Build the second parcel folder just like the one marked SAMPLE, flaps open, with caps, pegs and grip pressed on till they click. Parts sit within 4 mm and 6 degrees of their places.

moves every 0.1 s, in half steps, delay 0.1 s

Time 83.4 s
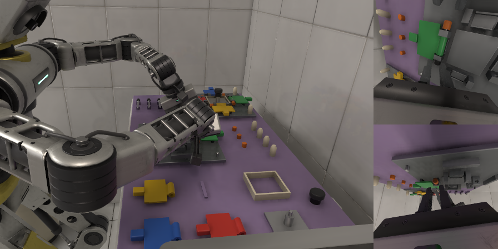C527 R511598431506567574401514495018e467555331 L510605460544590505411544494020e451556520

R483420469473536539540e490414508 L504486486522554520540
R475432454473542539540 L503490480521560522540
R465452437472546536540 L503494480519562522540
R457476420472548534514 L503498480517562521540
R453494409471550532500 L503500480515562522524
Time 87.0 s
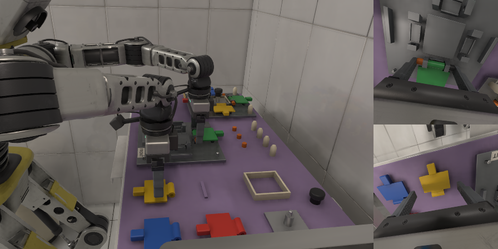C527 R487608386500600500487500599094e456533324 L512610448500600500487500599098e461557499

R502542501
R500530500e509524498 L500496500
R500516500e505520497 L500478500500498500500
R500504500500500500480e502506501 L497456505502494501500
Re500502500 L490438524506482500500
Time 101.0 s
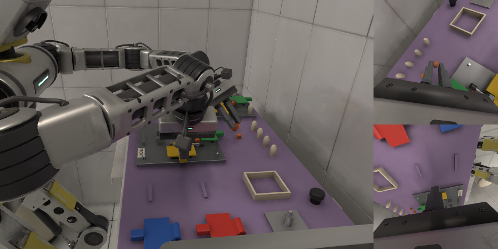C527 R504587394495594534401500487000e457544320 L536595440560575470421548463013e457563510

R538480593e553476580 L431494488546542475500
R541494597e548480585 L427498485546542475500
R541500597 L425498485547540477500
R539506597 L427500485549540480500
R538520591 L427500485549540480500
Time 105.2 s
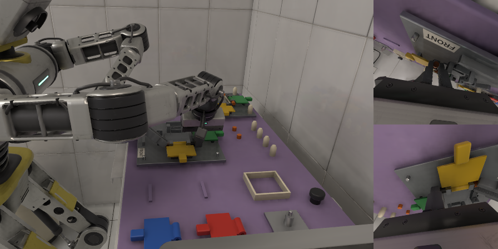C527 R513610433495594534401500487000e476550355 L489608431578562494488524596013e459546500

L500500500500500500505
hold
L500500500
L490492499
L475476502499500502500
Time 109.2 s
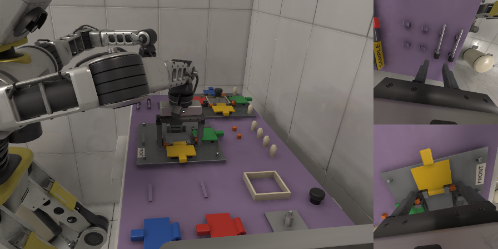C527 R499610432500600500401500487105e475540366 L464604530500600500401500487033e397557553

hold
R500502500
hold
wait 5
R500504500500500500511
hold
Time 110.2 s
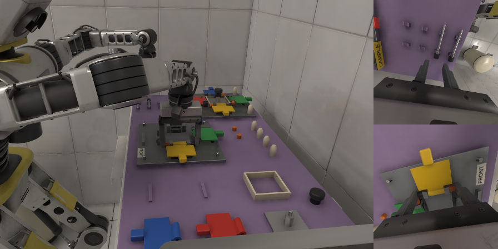C527 R499610432500600500401500487098e475540366 L464604530500600500401500487033e397557553

R500502500
hold
R501488498
R501468496
R508464477500486500500e493480480
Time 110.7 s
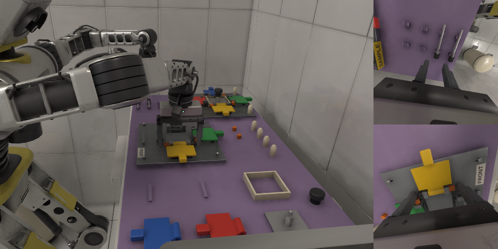C527 R499607431500600500401500487100e474539365 L465604530500600500401500487033e397557553

R519478445500466500500e494492453
R527492420500452500500e492504434
R530500409500446500500e490510427
R531502407500442500500e486512428
R531504405500442500500e483514431
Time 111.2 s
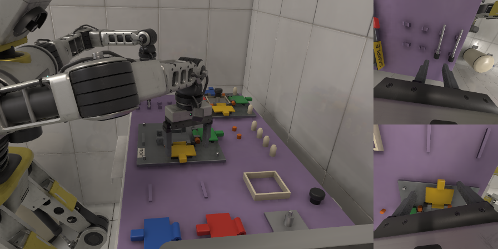C527 R506604411500600500416500446100e472539348 L464604530500600500401500487033e397557553

R531504405500442500500e481514437
R533502407500442500500
R533504407498442499500
R531504405498442499500
R531504405500442500500
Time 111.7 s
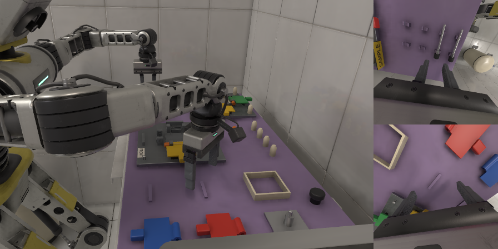C527 R516605381500600500462500407100e466544332 L465604530500600500401500487033e397557553

R533502407500440500500e479510463
R530502411500444500500e481506470
R528502416500448500500e484508475
R522504431498458499500
R516502457498472499500
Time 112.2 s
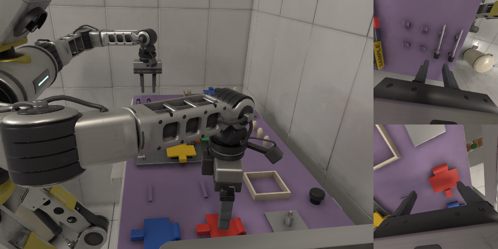C527 R522606361500600500505500400100e461547324 L464604530500600500401500487033e397557553

R508500477500484500500
R504500491
R501500498
hold
hold
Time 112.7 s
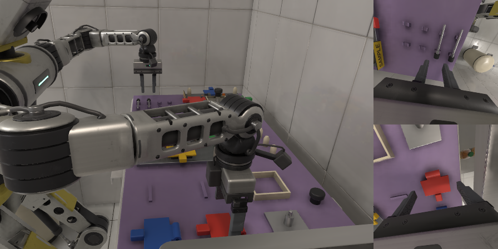C527 R523606358499600500512500401100e461548323 L464604530500600500401500487033e397557553

R499522502499500498494
R501542502499498498500
R500544500
R500532500
R500516500
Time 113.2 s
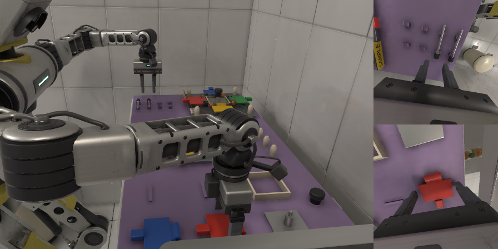C527 R524614358500600499513499401094e461551323 L464604530500600500401500487033e397557553

hold
hold
R500500500500500500481
hold
hold
R500500500500500500494
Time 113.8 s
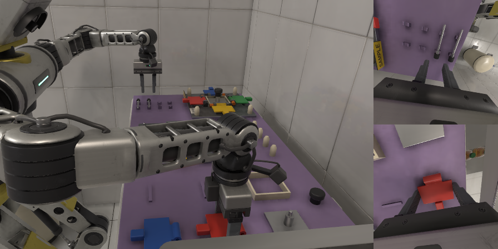C527 R524615358501600499513499401079e461551323 L464604530500600500401500487033e397557553

R500496500
R498476501
R493456511
R479460540e497476503
R463474571e503474511
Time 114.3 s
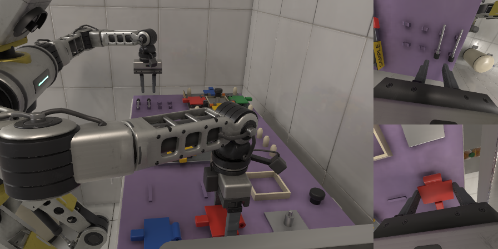C527 R521608362501600500513500401079e461548323 L464604530500600500401500487033e397557553

R450484588
R447490594
R446492595
R446492597e519482536
R446492595
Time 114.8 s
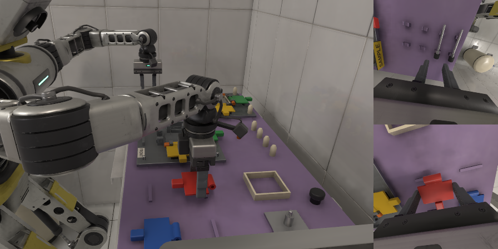C527 R506605390501600499513499401079e464544330 L464604530500600500401500487033e397557553

R448492596
R446492595
R446492595e523484562
R446492595e521480570
R448492596e519484571
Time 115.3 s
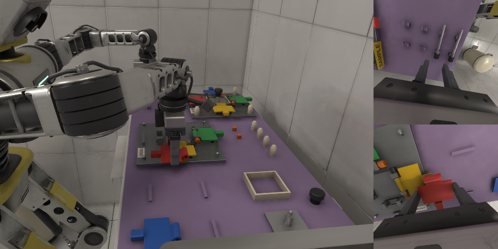C527 R492603414501600499513499401079e471539346 L464604530500600500401500487033e397557553

R448492596e515486576
R448492596e512488582
R450492590e506488580
R454494581
R468502558
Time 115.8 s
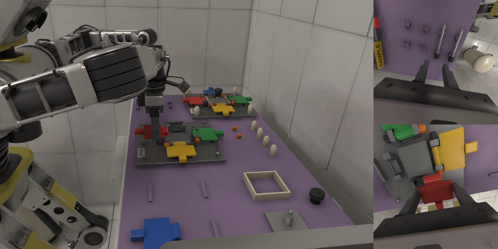C527 R478601439501600499513499401079e474536368 L464604530500600500401500487033e397557553

R481510532
R493508513
hold
hold
R501512498 L501520498500500500493
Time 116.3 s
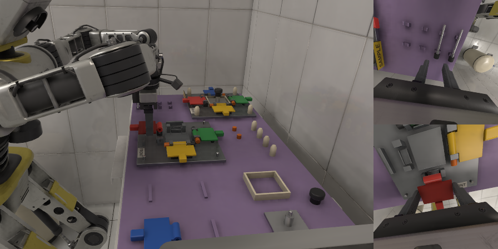C527 R476602444501600499513499401079e474537373 L464604530500600500401500487033e397557553

R501524498501500502500 L501540498
R500528500 L501542498
R500528500 L500530500
R500522500 L498516499
R500516500
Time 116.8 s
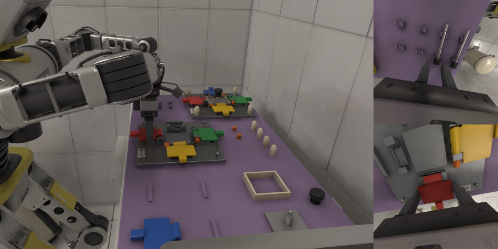C527 R476609444499600500513500401079e475541373 L465613530500600500401500487026e397558553

hold
hold
hold
L502500501499500498483
hold
hold
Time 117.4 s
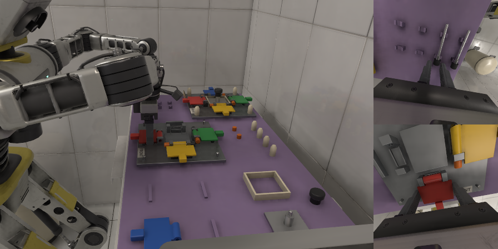C527 R476610444500600500513500401079e475542373 L465613530501600500401501487015e396558553

hold
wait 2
R500500500500500500513 L500476500502502501490
L502450494500508500500
L505440472501526496500
R500498500 L511442451502546494500
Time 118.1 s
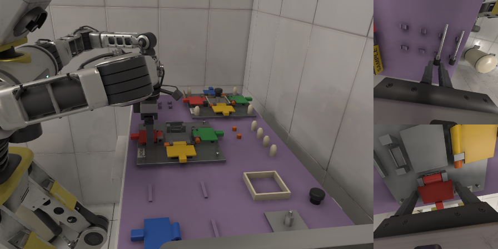C527 R476610444500600500513500401092e475542373 L465603526503600500400503501015e397557553

R501480498e496484499 L514458429504562493500
R503458497501500498500e492470492 L518478416504568491500
R507434489502500494500 L518492408505570489500
R510420476500500492460 L519498406507570489500
R517420459501500488460 L519500406509568490500e559478480
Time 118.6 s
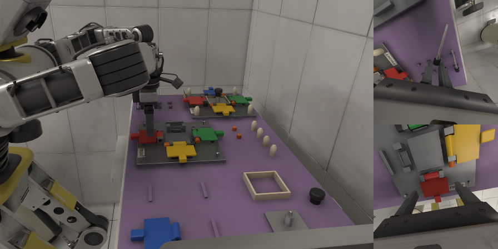C527 R478594440505600501513500401065e473534369 L470598502513599502422509562014e410553550

R523432442502500486460 L519500406511568490500
R530456425501500488460e480476425 L519500404511568490500
R537480415501500488460e479490414 L519500404512568493500
R540494409501500488500e478504410 L520500406515568491500
R539500407501500488500e476512411 L521500404515568491500
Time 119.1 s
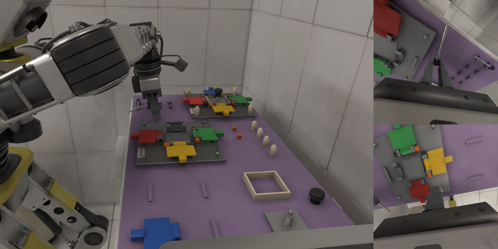C527 R487586417517598503513500401000e467529347 L475598475523597503478502597014e430547540

R538500409501500488500e471516414 L519500406517568492500
R538500409501500488500e466520417 L519500406519566491500
R538504409501500488500e463524420 L519500406519566491500
R538512411501500488500e462530426 L519498404520566493500
R533528422501500488500e463532437 L519500406523566492500
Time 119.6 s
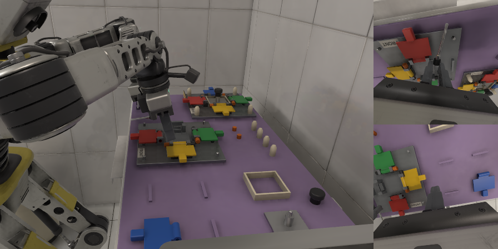C527 R496587395527596504513501401000e458536324 L480598451531595504534485593014e449543520

R527538437501500490500 L519500406525566492500
R517534457500502492500 L519498406527566493500
R508526477 L519500406527564493500
R503514490501500498500 L518504408527564493500
L517508411529562493500
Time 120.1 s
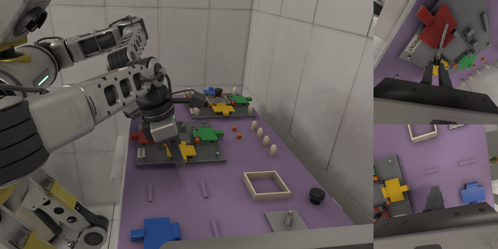C527 R501595384534594505513501401000e452542316 L486599422542591506581460542014e459539493

L515522425527556493500
L511536443522546493500
L507544467513528497500
L503540488506512500500
L499526504
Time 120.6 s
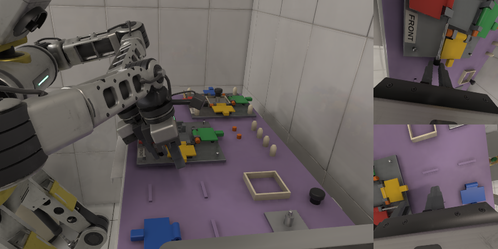C527 R501595384534594505513501401000e452542316 L488608412547588506588453511014e461542478

L497512512
hold
hold
hold
L500500508
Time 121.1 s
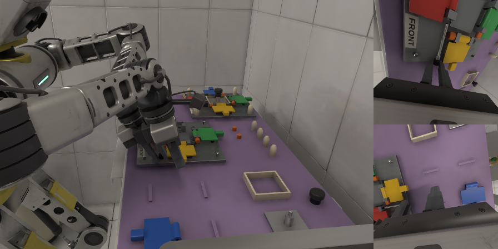C527 R501595384534594505513501401000e452542316 L487609413547588506588453511014e461543480

L500500516
L499500520
L497500520500498500500
L497500518
L498500514
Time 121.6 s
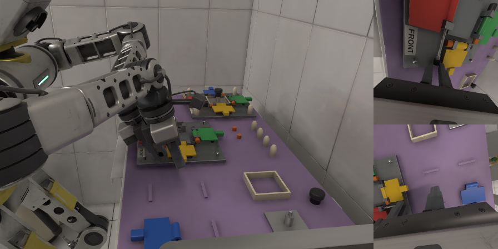C527 R501595384534594505513501401000e452542316 L487609418547588506587453512014e461542484

L498500508
hold
hold
L500500516
L498502531
